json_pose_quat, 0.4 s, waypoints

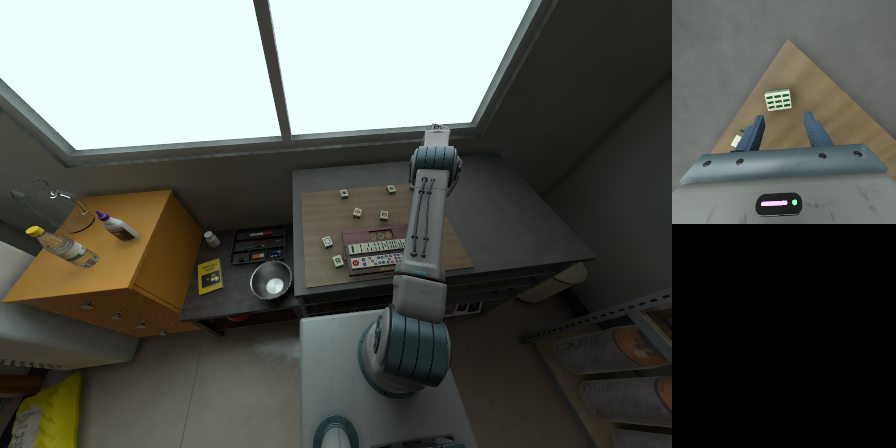R 694 -293 67, -1 1 -100, -71 -70 0, 56. Base. Camera -2 142 734, 61 -7 -79, -11 -99 0
{"arm": {"position": [0.694, -0.293, 0.067], "rotation": [0.004, -0.922, 0.387, 0.005], "gripper": 0.056}, "base": [0.000, 0.000, 0.000]}

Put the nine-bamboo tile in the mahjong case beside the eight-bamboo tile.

{"arm": {"position": [0.713, -0.302, 0.061], "rotation": [0.005, -0.932, 0.362, 0.001]}}
